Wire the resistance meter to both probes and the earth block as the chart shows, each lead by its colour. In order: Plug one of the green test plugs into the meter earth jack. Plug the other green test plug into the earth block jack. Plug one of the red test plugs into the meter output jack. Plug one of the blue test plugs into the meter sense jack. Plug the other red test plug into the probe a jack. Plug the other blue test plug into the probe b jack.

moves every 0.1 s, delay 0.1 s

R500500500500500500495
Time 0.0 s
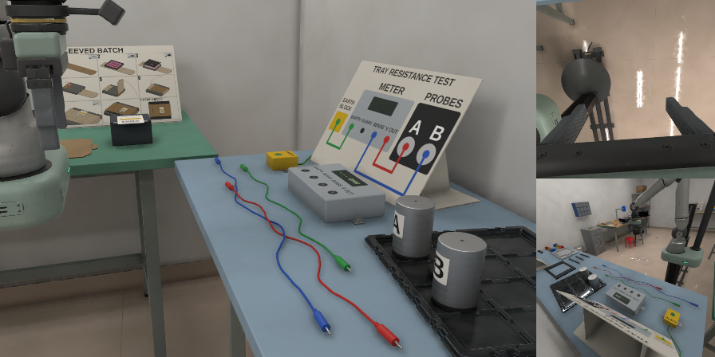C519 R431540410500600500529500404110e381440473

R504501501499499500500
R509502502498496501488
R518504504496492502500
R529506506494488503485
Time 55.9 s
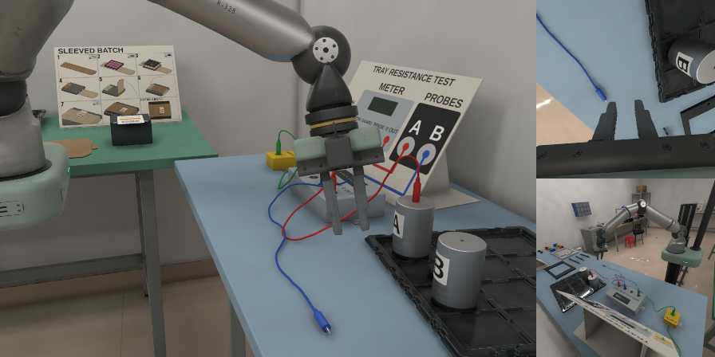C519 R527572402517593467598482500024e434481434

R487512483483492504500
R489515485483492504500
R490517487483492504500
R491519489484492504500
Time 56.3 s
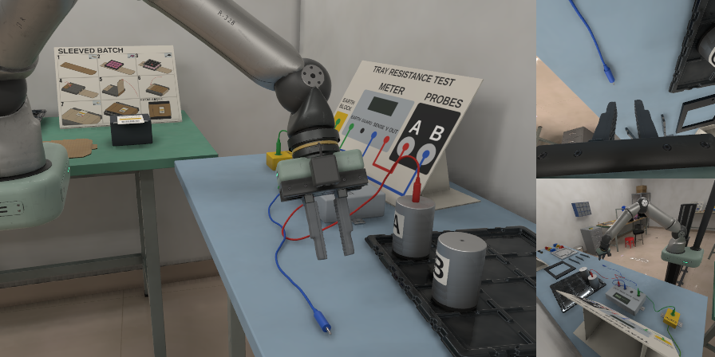C519 R522577395517584449598489514024e436479438

R493520492486493504500e512508509
R496520495489495503500
R498515497493497502500
R498510499
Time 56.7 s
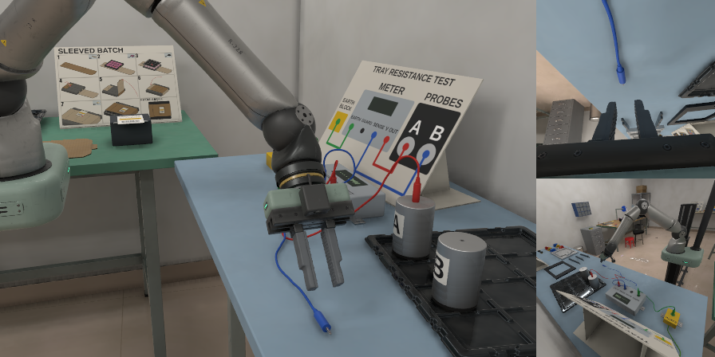C519 R519585391519573434597498526024e441482443

R499505499499500500500
hold
hold
hold
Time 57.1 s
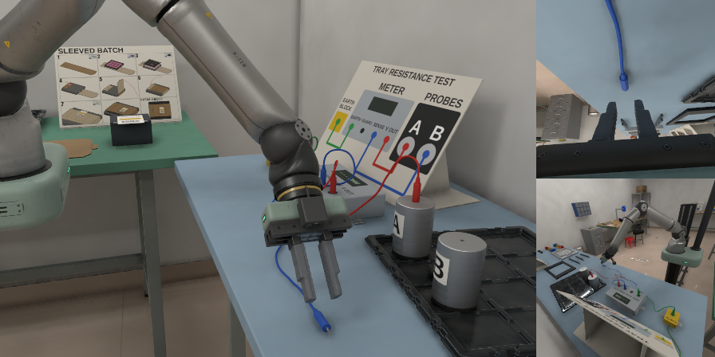C519 R518588391519571432596500527024e443484443

R500509500
R500519500
R500520500
R500515500
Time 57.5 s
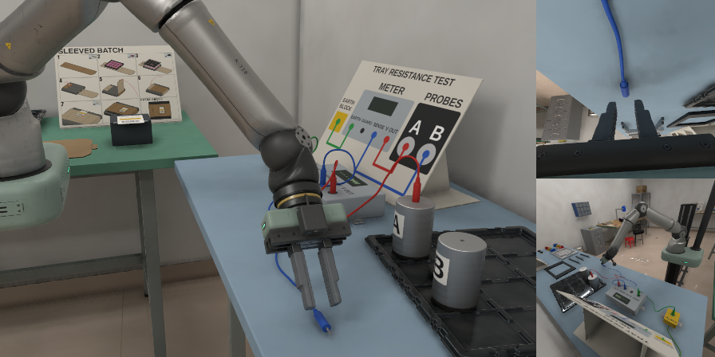C519 R518593391519571432596500527024e445488443

R500509500
R500504500
hold
hold
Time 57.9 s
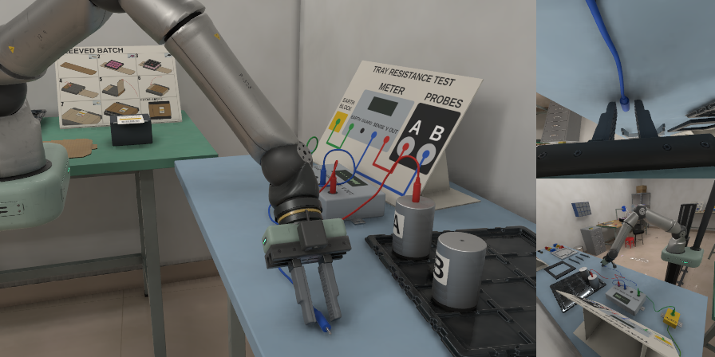C519 R518597391519571432596500527024e446489443

R500500500500500500476
hold
hold
hold
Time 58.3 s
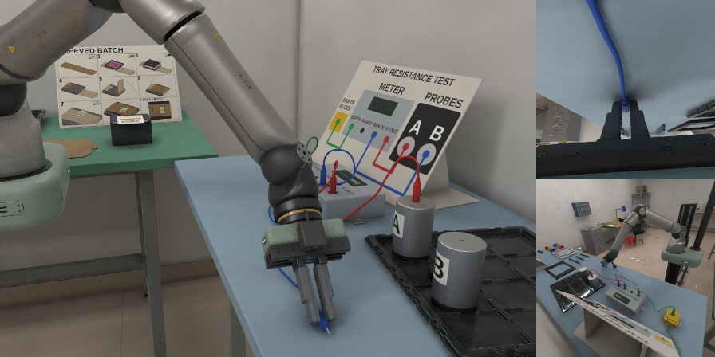C519 R518597391519571432596500527010e446489443

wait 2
R501495500501501499500
R502489500503502498500
R502482501506505496500
R503478501509508494500
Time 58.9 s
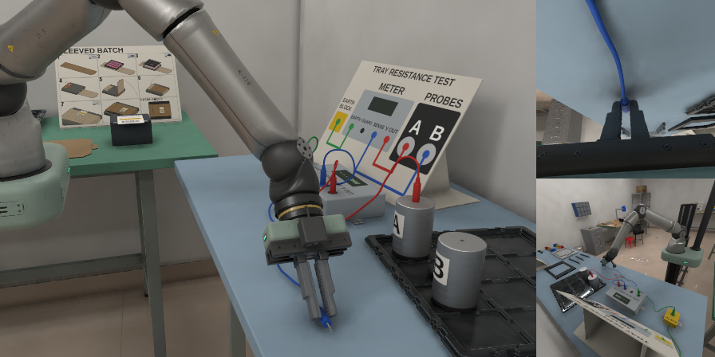C519 R519594391519572433597498525010e445488443

R505478502511510493500
R506480501512511492500
R507482502513512492500e487496486
R508482502513512492500
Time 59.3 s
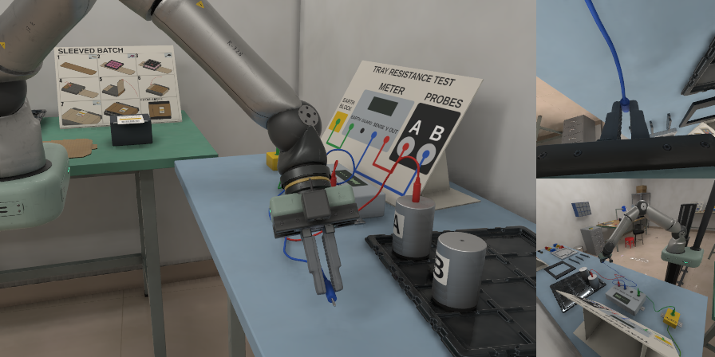C519 R521585392518580442598485510010e440483440

R508483502513511492500
R510484504513511491500
R511485504513511492500
R512485504513511492500
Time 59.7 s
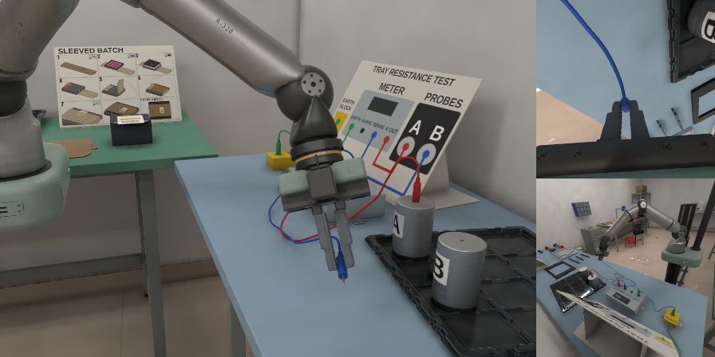C519 R525577393520588458595471485010e435482433

R513486504513512491500
R513487504512512492500
R514488505512511492500
R515488505513511491500
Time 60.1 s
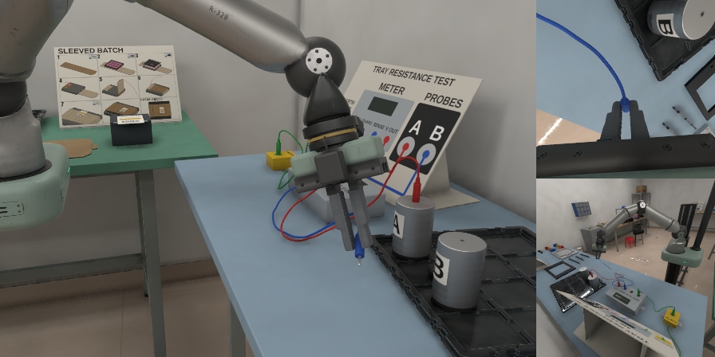C519 R531570395525592471586465462010e433484430

R515489505513511491500
R516489506513511492500
R517490506513512492500
R517492505512512492500
